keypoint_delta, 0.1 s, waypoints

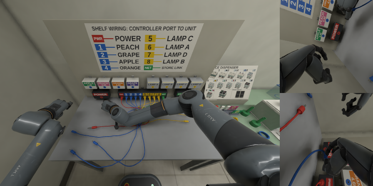R -210 540 425, 0 64 77, -96 -22 18, 1, tips 17 34 107, 25 57 110, 6 45 63, -14 43 56. L -449 459 315, -52 81 27, -23 18 -96, 16, tips 18 -24 108, 26 -69 109, 6 -44 75, -13 -41 67. Base. Camera 621, 0 70 71, 100 0 0

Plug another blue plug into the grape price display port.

R586427510522495500529503498t504518491i499482487m500500500r500499500 L501500501498500495500499504t500500500i500500500m500500500r500500500 B500500500
